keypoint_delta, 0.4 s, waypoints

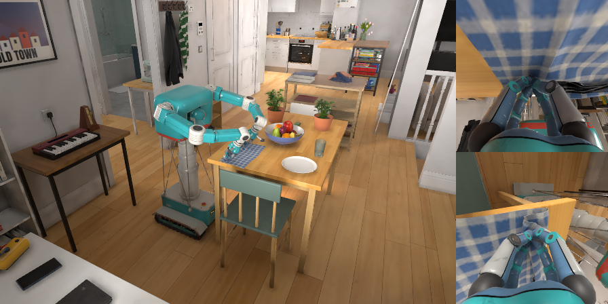R -1 903 1705, -44 87 24, -19 -35 91, 2, tips 0 -6 125, 8 0 124, 0 10 124, -10 0 126. L 124 906 1924, -45 87 23, 20 35 -92, 0, tips 0 6 124, 8 0 126, 0 -7 123, -10 0 123. Base. Camera 931, 0 45 89, 100 1 0

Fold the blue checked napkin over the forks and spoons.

R500500500502503492499497508t500489499i508500499m500506499r495500497 L500500500501501495498497505t500509499i505500497m500492500r495500499 B500500500
